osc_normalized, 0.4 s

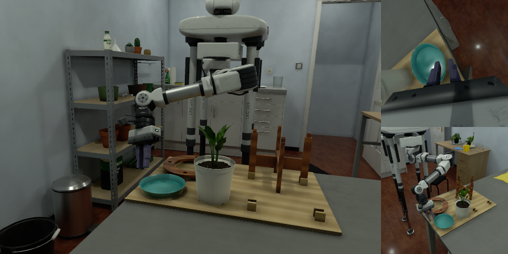R 796 -117 75, 46 17 -87, -24 -92 -31, 19. Camera 1553 271 390, -93 -28 -22, -29 96 2

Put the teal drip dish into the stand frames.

[0.002, 0.013, -0.042, 0.000, 0.000, 0.000, 0.65]
